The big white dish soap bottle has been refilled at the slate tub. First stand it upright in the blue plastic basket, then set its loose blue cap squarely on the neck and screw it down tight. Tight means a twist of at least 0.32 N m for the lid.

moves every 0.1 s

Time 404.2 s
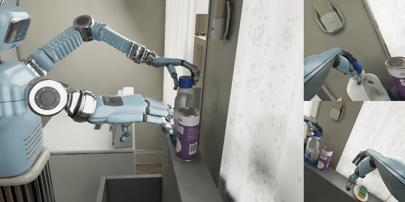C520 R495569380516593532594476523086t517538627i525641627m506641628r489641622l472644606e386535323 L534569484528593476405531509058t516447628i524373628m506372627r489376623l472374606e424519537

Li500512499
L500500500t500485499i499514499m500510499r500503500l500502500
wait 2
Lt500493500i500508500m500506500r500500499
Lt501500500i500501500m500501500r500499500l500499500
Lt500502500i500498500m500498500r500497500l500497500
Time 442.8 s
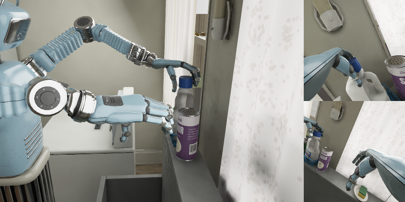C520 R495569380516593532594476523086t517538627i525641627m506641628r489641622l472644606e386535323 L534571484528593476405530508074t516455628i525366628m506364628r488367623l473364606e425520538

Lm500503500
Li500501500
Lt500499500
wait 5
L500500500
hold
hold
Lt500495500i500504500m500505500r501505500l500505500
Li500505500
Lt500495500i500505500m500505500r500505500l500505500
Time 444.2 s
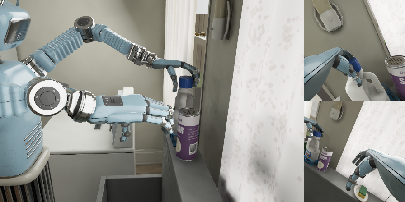C520 R495569380516593532594476523086t517538627i525641627m507641628r489641622l472644606e386535323 L534571484528593476405530508065t516452628i525370628m506370628r489369622l472368606e425520538

Lt500495500i500505500m500505500r500505500l500505500
Lt500495500i500505500m500500499r500505500l500505500
L499500500t499500500i499500500m500499500r500505500l500505500
Lt500495500i500503500m500502500r500504500
Lt500489500i499508500m500506500
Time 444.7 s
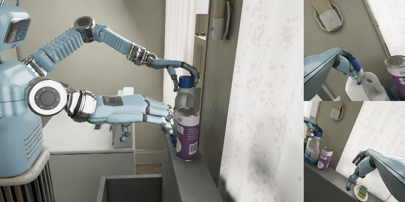C520 R495569380516593532594476523086t517538627i525641627m506641628r489641622l472644606e386535323 L534571484528593476405530508060t516448628i525373627m506371627r489377622l472374606e425520538

Lt501483499i499512499m500508499
hold
Lt501485499i499514499m500510499r500503500l500502500
hold
hold
Lr500503500
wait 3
Lt500493500i499508500m500506500r500502500
Lt500499500i500501500m500501500r500501500
Lt500502500i500498500m500498500r500498500l500498500
Lt500503500i500496500m500496500r500495500l500495500
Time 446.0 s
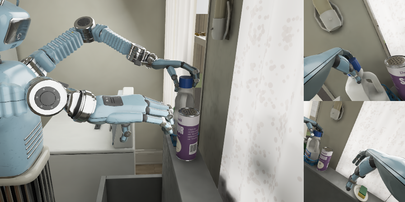C520 R495569380516593532594476523086t517538627i525641627m506641628r489641622l472644606e386535323 L534571484528593476405531508057t516445628i525373628m506371628r489378623l472376606e425520538

Lt500509500i500493500m500492500r500491500l501492500
L500500501t500511500i500493500m500493500r500489500l500489500
Li500497500m500498500r500493500
Lt500503500m500503500
hold
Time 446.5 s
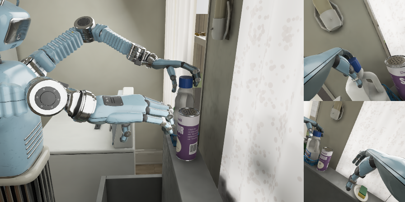C520 R496569380516593532594476523086t517538627i525641627m506641628r489641622l472644606e386535323 L534571484528593476405530508074t516456628i525366628m506365628r488366623l472364606e425520538

hold
Lt500499500
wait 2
Lt500498500i500505500m500505500r500505500l500505500
hold
Li500505500m500505500r500505500l500504500
Lt500498500i500505500m500505500r500505500l500504500
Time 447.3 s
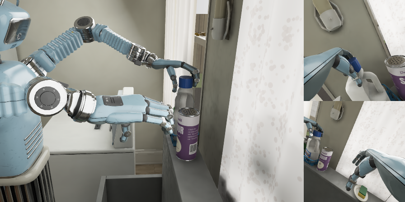C520 R495569380516593532594476523086t517538627i525641627m507641628r489641622l472644606e386535323 L534571484528593476405530508066t516454628i525371628m506371628r489371623l472369607e425520538

Li500505500m500499500r500505500l500504500
Lt500498500i500505500r500505500l500504500
Lt500497500i500499500r500505500l500504500
Li500499500r500505500l500505500
Lt500501500r500505500
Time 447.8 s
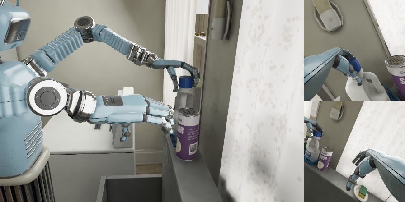C520 R496569380516593532594476523086t517538627i525641627m507641628r489641622l472644606e386535323 L534571484528593476405530508062t517450628i525373628m506370628r489379623l472375606e425520538

Lt500498500i500505500m500502500r500499500l500499500
Lt500491500i499510500m500504500l500498500
Lt500485499i499513499m500506499
Lm500505499
Lt500486499i499515499m500508499r500503500l500503500
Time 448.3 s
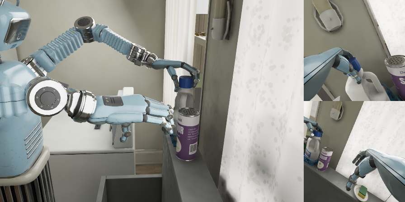C520 R496569380516593532594476523086t517538627i525641627m506641628r489641622l472644606e386535323 L534571484528593476405530508055t516445628i525375628m506373627r489378623l472376606e425520538

Li499516498l500504500
Lt501486499m500509499
Lr500503500
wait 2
Lt500492500i499509500m500505500r500501500
Lt500499500i500501500m500501500r500499500
Lt500502500i500498500m500498500r500498500l500498500
Lt500504500i500496500m500496500r500496500l500495500
Lt500507500i500492500m500493500r500492500l501492500
L499500500t500508500i499492500m500493500r500488500l500487500
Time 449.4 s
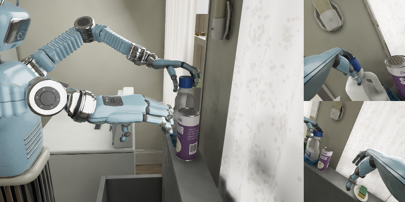C520 R495569380516593532594476523086t517538627i525641627m506641628r489641622l472644606e386535323 L534571484528593476405530508067t516452628i525369628m506367628r488373623l473372607e425520538

Li499495500m500498500
Lt500502500i500499500
Li500501500
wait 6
L500500499t500498500i500505500m500505500r500504500l500504499
hold
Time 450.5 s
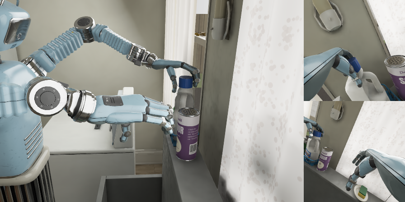C520 R495569380516593532594476523086t517538627i525641627m507641628r489641622l472644606e386535323 L534571483528593476405530508069t516454628i525369628m506369628r488368623l472366606e425520538

Lt500498500i500505500m500505500r500504500l500504500
Lt500497500i500505500m500505500r500505500l500505500
Li500505500m500505500l500506500
Lt500497500i500505500m500499500r500505500
Lt500497500i500505500r500505500l500505500
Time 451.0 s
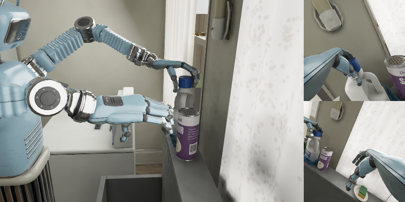C520 R496569380516593532594476523086t517538627i525641627m507641628r489641622l472644606e386535323 L534571483528593476405530508060t516451628i525376628m506372628r488375623l472374606e425520538

Lt500500499i500501500m500501500r500505500
Lt500494500i500505500m500505499
Lt500488500i499510499m500507499
Lt500485500i499512499m500507499
Lt501485499i499514499m500509499r500502500l500501500
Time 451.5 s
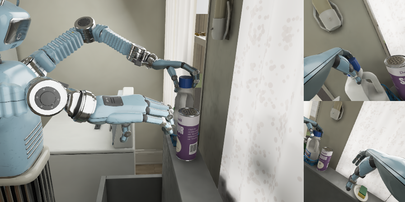C520 R496569380516593532594476523086t517538627i525641627m506641628r489641622l472644606e386535323 L534571483528593476405530508055t516446628i525377627m506374627r488379623l472377606e425520538

L499500501t501486499m500510499r500504500l500503500
Lr500503499
hold
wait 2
L499499501500499500500
L499499502
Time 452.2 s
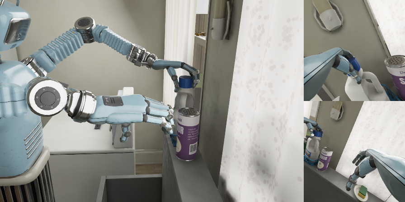C520 R496569380516593532594476523086t517538627i525641627m506641628r489641622l472644606e386535323 L534571484528593477405531507054t516446628i525377627m506374627r488380622l472380606e425521538

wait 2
Lt500489499i499512499m500508499
Lt500496500i500504500m500503500r500501500
Lt500501500i500499500m500499500r500499500l500499500
Lt500503500i500497500m500497500r500497500l500497500
Lt500504500i500495500m500495500r500495500l500494500
L499500500t500507500i500491500m500493500r500486500l500485500
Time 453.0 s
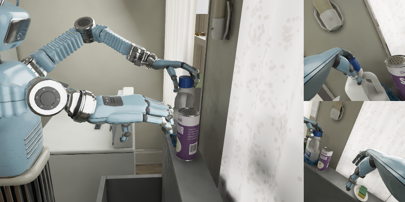C520 R495569380516593532594476523086t517538627i525641627m506641628r489641622l472644606e386535323 L534571484528593477405531507061t516450628i526373628m506370628r488377622l472377606e425521538

Lt500507500i499492500m500495500r500489500
Lt500504500i499496500m500499500l501492500
Ll501498500
L499500500i500501500
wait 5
L500500499
